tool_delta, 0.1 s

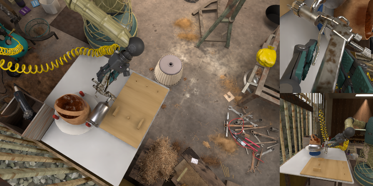R -179 887 418, -67 64 -36, -68 -73 -2, 47. Base. Camera 1054, 0 94 35, 100 0 0

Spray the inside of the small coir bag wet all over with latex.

R496512474500502500483 B500500500
